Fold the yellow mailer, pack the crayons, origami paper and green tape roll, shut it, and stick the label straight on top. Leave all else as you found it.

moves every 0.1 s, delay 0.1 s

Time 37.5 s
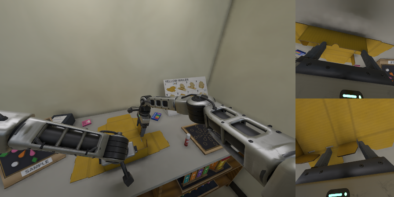C528 R488622368479598494469499595086e548548322 L470612320483588545406499466110e417530281

R503486492
R504486490
R505487488
R506489485
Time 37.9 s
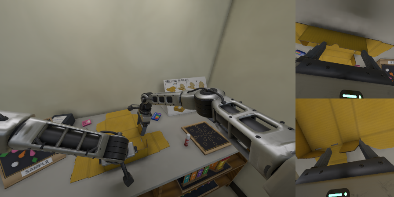C528 R490615364478597494469499595087e554542323 L470612319483588545406499466110e417530281

R507491482
R508494481
R508497480
R508501479
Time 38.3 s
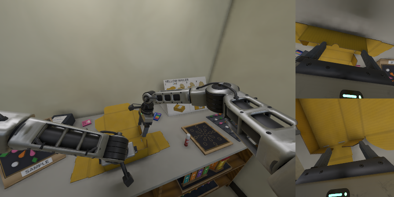C528 R493611357478597495469498595087e563538322 L470612320484588545406499467110e416530281

R508505480
R508508481
R508511483497500498483
R507517485
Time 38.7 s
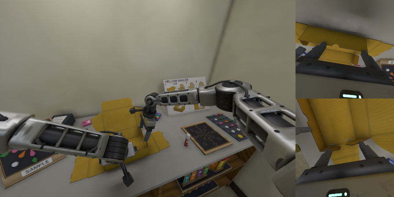C528 R495611350478597495469497595082e568536321 L470612320484588545406499467110e416530281

R506522488 L500512499
R504520493 L498498499e495494497
R503517498497500498500 L491484499496501498480e489485492
L470479498494500497500e470480480
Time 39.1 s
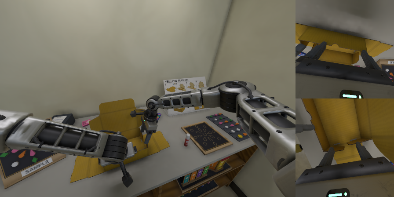C528 R496613347477597495469497595068e570537320 L468609319485589543406499467093e415527279

L449484495491499496500
L438492495489499495500
L437495496488500495460
L437500497488499496460e463500462
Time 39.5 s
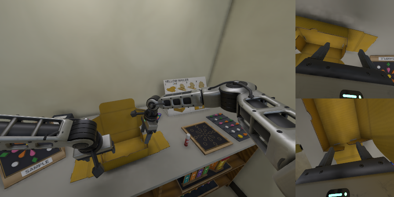C528 R496613347477597495469498595068e571537321 L444604316490595529406501466060e394524264

L437505498489499497460e472502467
R503517499 L439514499489499497460
L443524500489500496464
L454539502488500496500
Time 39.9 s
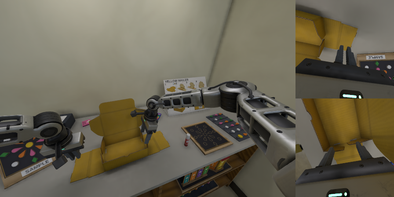C528 R496613347477597495469498595068e571537321 L418609315496599513406501465000e384528253

L467546504489499497500
L483533503493500498500
L495513502
hold
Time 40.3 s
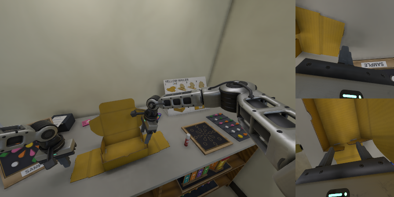C528 R496613347477597495469498595068e571537321 L409622316499600503407500464000e385536255

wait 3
L500502502
hold
L500502502
hold
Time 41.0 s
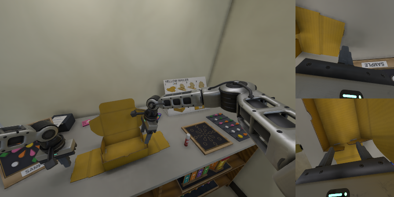C528 R496613347477597495469498595068e570537321 L410622316499600503406500465000e385536255

hold
R503517499498500497492
hold
hold
hold
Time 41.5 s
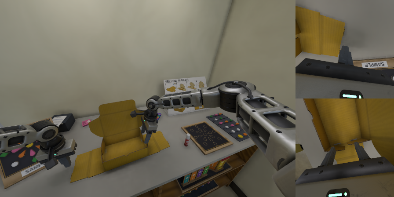C528 R496613346478597494469499595060e570537321 L410622316499600503406500465000e385536255

hold
R502515501
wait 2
R503515500499500499493
hold
R503515501
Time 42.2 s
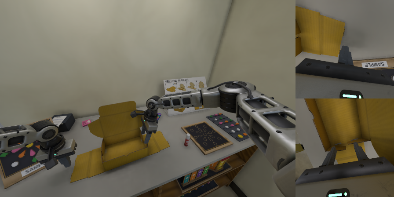C528 R496613346478597492469500595054e570537321 L410622316499600503406500465000e385536255

R503515500
hold
hold
L500512502e503501504
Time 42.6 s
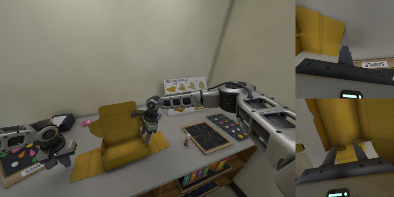C528 R496613345478597492469501595053e570537321 L410622316499600503406500465000e385536255

L500522503500501500500
L500520504
L501512503
L504505503
